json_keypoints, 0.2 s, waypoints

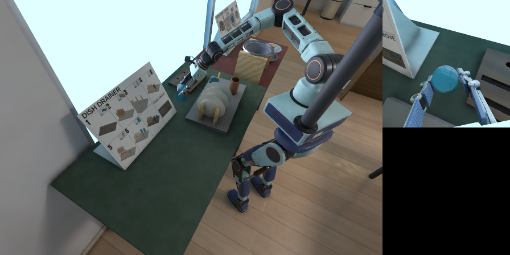R 489 391 69, 20 53 -83, 94 -33 1, 54. Base. Camera -308 780 796, 55 -33 -77, -46 -89 4
{"arm": {"points": [464.5, 327.6, 167.8, 453.6, 403.3, 68.2, 523.4, 378.6, 69.3]}, "base": [0.0, 0.0, 0.000]}

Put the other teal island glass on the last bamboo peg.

{"arm": {"points": [460.9, 298.1, 250.7, 460.5, 372.5, 151.2, 519.2, 346.0, 151.9]}, "base": [0.5, -0.2, 0.000]}
